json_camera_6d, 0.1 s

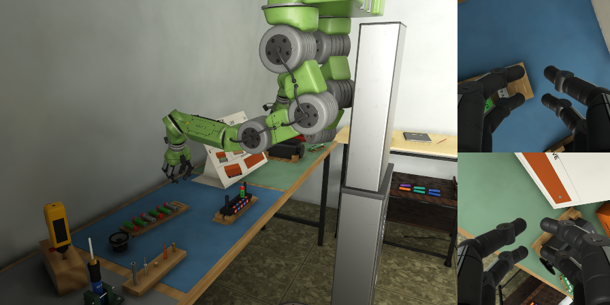R 226 -111 1594, -10 80 59, -33 -59 74, 14, tips 18 -15 147, 18 15 146, -18 15 147, -18 -15 146. L -191 88 1270, -7 73 67, 83 -33 45, 20, tips 18 18 147, 18 -18 147, -18 -18 147, -18 18 147. Base. Camera 599, -2 -95 -30
{"right": {"position": [0.226, -0.111, 1.594], "rotation": [-0.939, 0.117, -0.324, -0.328, -0.588, 0.739], "gripper": 0.014, "thumb": [0.018, -0.015, 0.147], "index": [0.018, 0.015, 0.146], "middle": [-0.018, 0.015, 0.147], "ring": [-0.018, -0.015, 0.146]}, "left": {"position": [-0.191, 0.088, 1.270], "rotation": [-0.550, -0.594, 0.586, 0.832, -0.328, 0.448], "gripper": 0.020, "thumb": [0.018, 0.018, 0.147], "index": [0.018, -0.018, 0.147], "middle": [-0.018, -0.018, 0.147], "ring": [-0.018, 0.018, 0.147]}, "base": [0.000, 0.000, 0.000]}

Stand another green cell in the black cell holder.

{"right": {"position": [0.226, -0.111, 1.594], "rotation": [-0.939, 0.117, -0.324, -0.328, -0.588, 0.739], "gripper": 0.015, "thumb": [0.018, -0.015, 0.146], "index": [0.018, 0.016, 0.147], "middle": [-0.018, 0.015, 0.146], "ring": [-0.018, -0.015, 0.146]}, "left": {"position": [-0.230, 0.128, 1.237], "rotation": [-0.680, -0.376, 0.629, 0.732, -0.303, 0.610], "gripper": 0.021, "thumb": [0.018, 0.019, 0.147], "index": [0.018, -0.018, 0.147], "middle": [-0.018, -0.018, 0.147], "ring": [-0.018, 0.018, 0.147]}, "base": [0.000, 0.000, 0.000]}
